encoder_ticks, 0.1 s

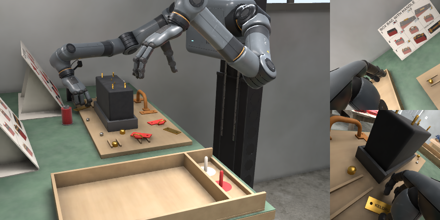R joints 46 36 -28 60 85 -92 -76, 607 -241 28, -10 -5 -99, -9 100 -4, 21, tips 17 20 108, 26 73 109, 6 43 74, -13 40 67. L joints 35 45 0 106 47 -97 14, 616 328 291, 0 0 -100, -99 17 0, 96, tips 17 13 122, 29 -106 123, 6 -107 125, -18 -107 121. Torso joints 694. Base. Camera 1210 1171 519, -57 -76 -32, -80 59 1
2568,2461,1725,2735,3014,1003,1179,21,17,20,108,26,73,109,6,43,74,-13,40,67,2446,2555,2048,3256,2588,941,2204,96,17,13,122,29,-106,123,6,-107,125,-18,-107,121,694,0,0,2048

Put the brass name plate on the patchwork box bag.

2574,2455,1723,2717,3014,1002,1172,21,18,20,107,26,73,109,6,43,74,-13,40,67,2447,2555,2048,3255,2588,941,2204,96,17,13,122,29,-106,123,6,-107,125,-18,-107,121,694,0,0,2048
